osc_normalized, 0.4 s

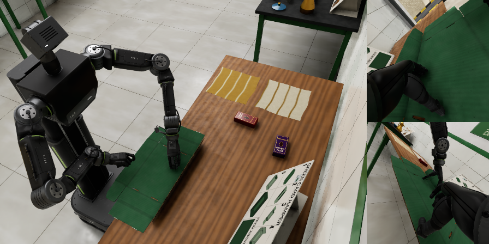R 326 -34 837, 27 21 -94, 74 58 34, 34, tips 13 7 93, 13 72 94, 6 36 62, -8 34 56, -18 33 51. L 505 89 814, 0 1 -100, -47 88 1, 81, tips 13 11 103, 18 -89 104, 3 -89 104, -11 -90 102, -24 -88 86. Base. Camera 1017 -613 2075, -34 56 -75, 89 45 -7

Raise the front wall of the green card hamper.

[-0.013, 0.003, -0.166, -0.006, -0.005, 0.011, 0.15, 0.000, 0.000, 0.000, 0.000, 0.000, 0.000, 0.000, 0.000, 0.000, 0.000, 0.000, 0.000, 0.000, 0.000, 0.000, 0.000, 0.000, 0.000, 0.000, 0.000, 0.000, -1.00, 0.000, 0.000, 0.000, 0.000, 0.000, 0.000, 0.000, 0.000, 0.000, 0.000, 0.000, 0.000, 0.000, 0.000, 0.000, 0.000, 0.000, 0.000]
